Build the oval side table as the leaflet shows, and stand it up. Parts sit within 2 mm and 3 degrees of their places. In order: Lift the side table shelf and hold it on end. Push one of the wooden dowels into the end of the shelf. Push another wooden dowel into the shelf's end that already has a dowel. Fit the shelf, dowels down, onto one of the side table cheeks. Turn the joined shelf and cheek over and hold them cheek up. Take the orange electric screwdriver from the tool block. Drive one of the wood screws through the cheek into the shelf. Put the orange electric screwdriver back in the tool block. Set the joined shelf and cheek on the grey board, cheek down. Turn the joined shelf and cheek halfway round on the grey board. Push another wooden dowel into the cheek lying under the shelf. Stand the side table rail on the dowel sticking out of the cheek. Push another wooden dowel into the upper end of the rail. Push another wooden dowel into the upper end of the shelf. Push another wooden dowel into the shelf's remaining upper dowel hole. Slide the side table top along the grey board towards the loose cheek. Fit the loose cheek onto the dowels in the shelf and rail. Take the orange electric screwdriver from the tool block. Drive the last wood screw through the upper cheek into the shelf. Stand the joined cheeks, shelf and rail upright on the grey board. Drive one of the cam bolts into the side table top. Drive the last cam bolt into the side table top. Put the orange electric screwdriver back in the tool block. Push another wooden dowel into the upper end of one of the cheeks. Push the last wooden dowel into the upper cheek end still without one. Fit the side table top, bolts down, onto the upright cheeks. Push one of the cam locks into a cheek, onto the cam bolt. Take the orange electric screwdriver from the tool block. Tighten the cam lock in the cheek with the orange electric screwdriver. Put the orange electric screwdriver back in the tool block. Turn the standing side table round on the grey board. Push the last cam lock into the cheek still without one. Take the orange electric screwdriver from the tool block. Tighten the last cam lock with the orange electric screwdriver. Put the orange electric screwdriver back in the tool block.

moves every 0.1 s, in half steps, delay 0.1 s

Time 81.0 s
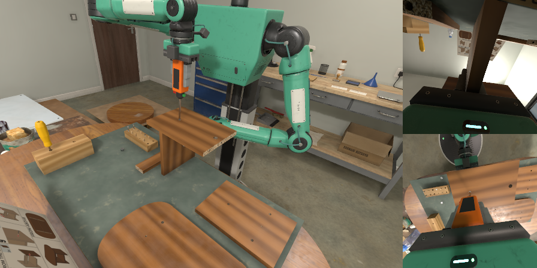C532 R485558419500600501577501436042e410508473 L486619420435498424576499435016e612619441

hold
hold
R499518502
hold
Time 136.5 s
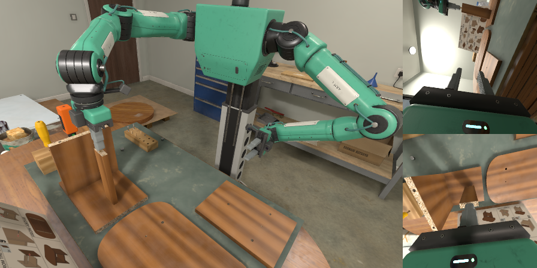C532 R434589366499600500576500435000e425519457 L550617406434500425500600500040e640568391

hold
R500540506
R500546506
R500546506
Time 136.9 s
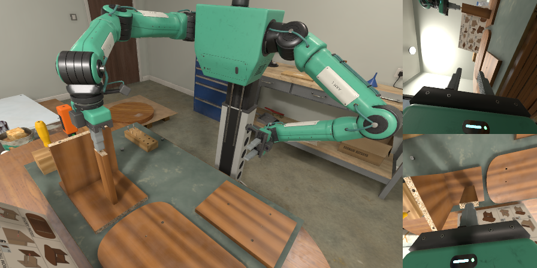C532 R434589366499600499576500434000e425520457 L550617406434500425500600500040e640568391

hold
hold
hold
hold
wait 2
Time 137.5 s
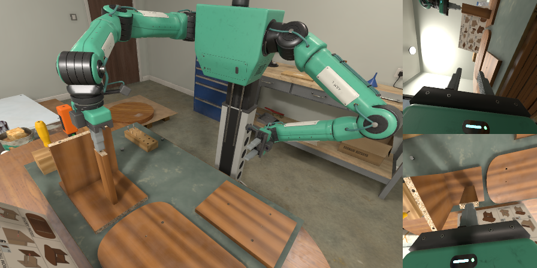C532 R434589366499600499576500434000e425520457 L550617406434500425500600500040e640568391

hold
R500526506
R499504508
R500480527e479472521
R499456550
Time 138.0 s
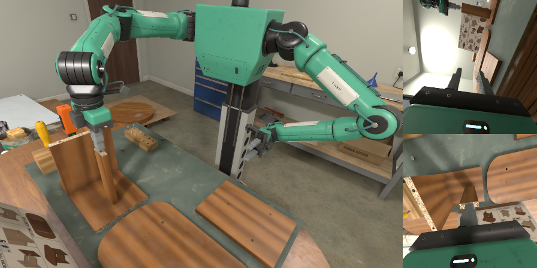C532 R433589367500600501576501435000e423517459 L549618405434500425500600500040e640568391

R498444577
R499454596
R497472602
R495492601
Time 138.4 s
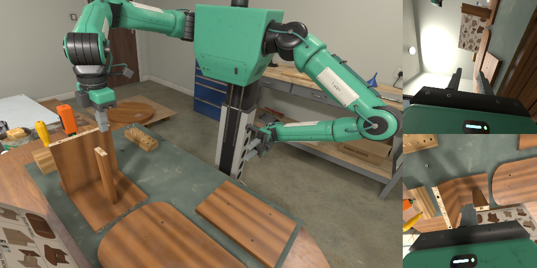C532 R433579386499600500576500435000e409507475 L549617406434500425500600500040e640568391

R496516597
R495534595501500498511
R497550589e462512559
R498560585500500500516
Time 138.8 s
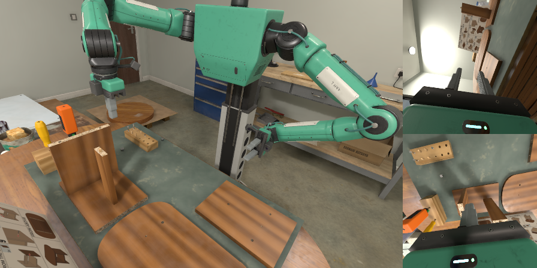C532 R432585403500600500576500435011e398507490 L549617405434500425500600500040e640568391

R497564581
R498566579
R498566577
R498566579
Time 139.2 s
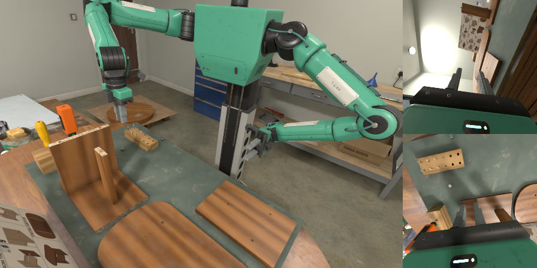C532 R431599421500600500576500435020e392513501 L549617406434500425500600500040e640568391

R498566579e482526545
R498566579e484524543
R498564579
R498564579
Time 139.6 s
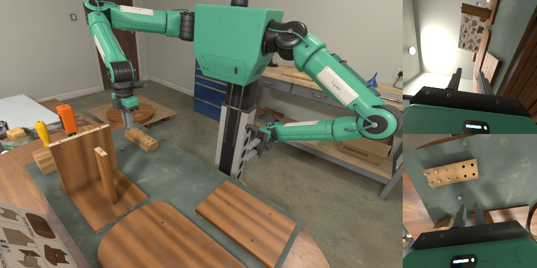C532 R431614438500600500576500435020e388519512 L549617406434500425500600500040e640568391

R497560575
R499558569
R499544554
R499528537
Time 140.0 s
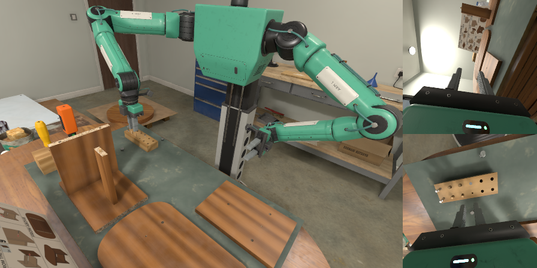C532 R430628454500600500576500435020e386525521 L549617406434500425500600500040e640568391

R500514519
hold
hold
hold
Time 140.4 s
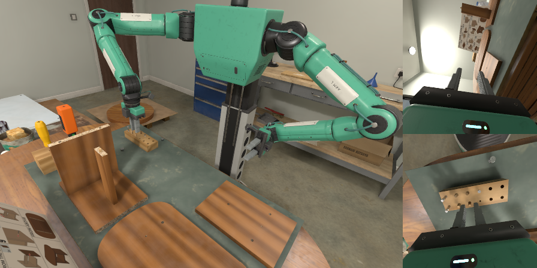C532 R430630457500600500576500435020e386526523 L549617406434500425500600500040e640568391

hold
R501510503
R501522503
R499524502
R499520502
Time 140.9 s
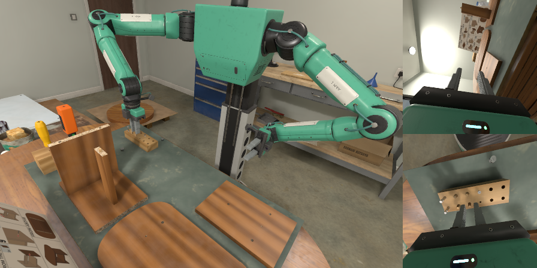C532 R430633457500600500576500435020e386529522 L549617406434500425500600500040e640568391

R499512502
hold
hold
R501498503500500500480
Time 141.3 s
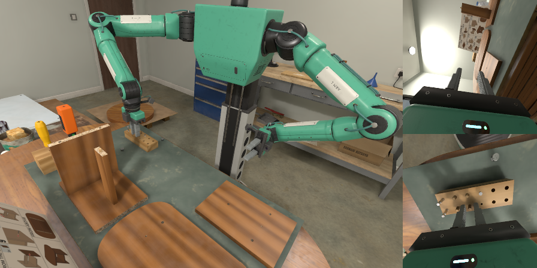C532 R429636457500600500576500435020e386529521 L549617406434500425500600500040e640568391

hold
hold
hold
R502496501
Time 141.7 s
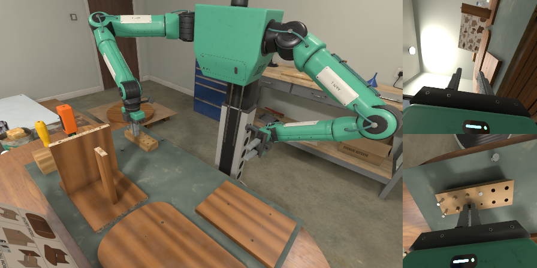C532 R429636457500600500576500435006e386529521 L549617406434500425500600500040e640568391

R502478501
R501458498
R498442487
R495434469
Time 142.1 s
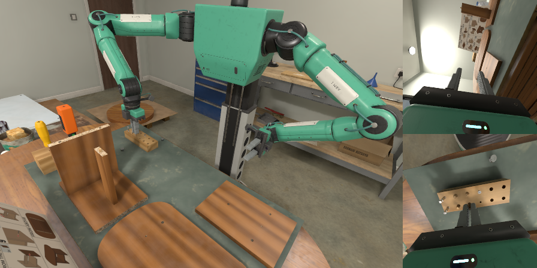C532 R429630456500600500576500435006e386526523 L549617406434500425500600500040e640568391

R492430447
R489430429
R488430425
R490428425
